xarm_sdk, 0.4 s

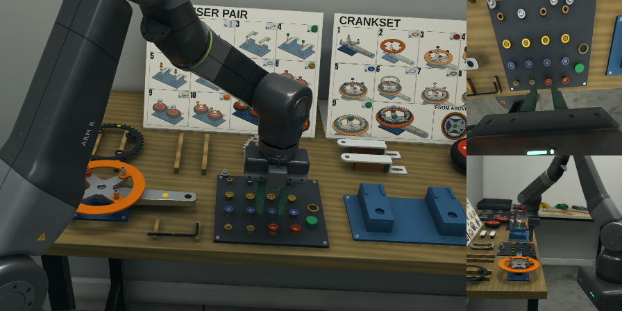R 345 -417 65, 0 1 -100, -11 -99 -1, 28. Base. Camera -441 -231 737, 81 -11 -57, -10 -99 5
arm.set_servo_cartesian([345.4, -417.2, 65.3, -179.5, 0.0, -6.4])
arm.set_gripper_position(217)
base.move(0.0, 0.0, 0.0)

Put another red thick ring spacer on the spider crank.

arm.set_servo_cartesian([344.4, -426.0, 41.5, -179.8, 0.0, -6.5])
base.move(0.2, 0.2, 0.0)
